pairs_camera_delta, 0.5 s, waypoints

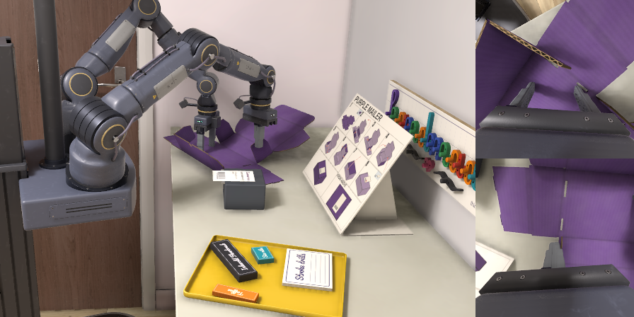R 68 -48 1835, -2 94 33, -68 -26 68, 0. L -109 -40 1971, -4 94 35, 37 -31 87, 79. Base. Camera 1518, 4 -94 -35

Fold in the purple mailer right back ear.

R: position x=-25 y=+15 z=+62 rotation rx=+1.6 ry=-18.8 rz=-5.6 | L: position x=+0 y=+10 z=+3 rotation rx=+0.0 ry=-0.1 rz=-0.1 grip=+1 | base forward=+0 left=+0 turn_left=+0.0
